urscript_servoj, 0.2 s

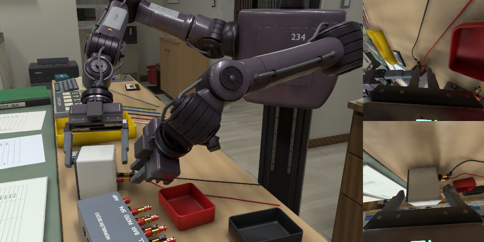R joints -40 118 24 104 -21 11 102, 610 -293 67, 59 38 -71, -53 85 0, 102. L joints 96 -14 -118 32 -31 61 123, 597 -204 50, -21 -68 -70, 67 42 -61, 18. Torso joints 568. Camera 1117 129 368, -86 -39 -32, -41 91 0
servoj([-0.6941, 2.0655, 0.4276, 1.8149, -0.3585, 0.1919, 1.7793]) # right
rq_move(19) # right
servoj([1.6692, -0.2383, -2.0623, 0.5548, -0.5486, 1.0582, 2.1538]) # left
rq_move(213) # left
set_torso([0.568])

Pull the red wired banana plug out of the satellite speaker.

servoj([-0.7154, 2.0753, 0.4344, 1.8071, -0.3425, 0.1844, 1.7835]) # right
servoj([1.6650, -0.2421, -2.0603, 0.5542, -0.5483, 1.0513, 2.1545]) # left
